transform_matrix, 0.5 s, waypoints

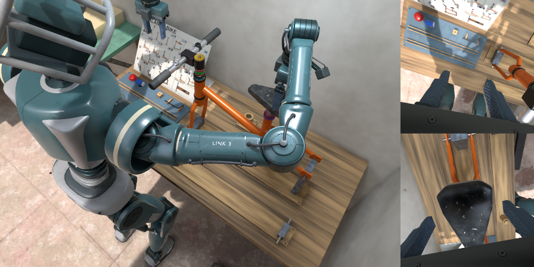R 445 -414 472, 1 -4 -100, -100 -3 0, 110. L 466 119 449, 1 0 -100, 10 -99 0, 56. Base. Camera -185 -549 1106, 47 33 -82, 58 -81 0
right matrix: 0.026 -1.000 0.006 0.445 -0.999 -0.026 -0.037 -0.414 0.038 -0.005 -0.999 0.472; gripper: 0.110
left matrix: 0.995 0.100 0.012 0.466 0.100 -0.995 -0.003 0.119 0.011 0.004 -1.000 0.449; gripper: 0.056
base: 0.000 0.000 0.000

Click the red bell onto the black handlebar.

right matrix: 0.310 -0.948 0.076 0.436 -0.932 -0.319 -0.171 -0.465 0.186 -0.018 -0.982 0.482
left matrix: 0.982 -0.170 0.081 0.480 -0.168 -0.985 -0.037 0.197 0.086 0.023 -0.996 0.360
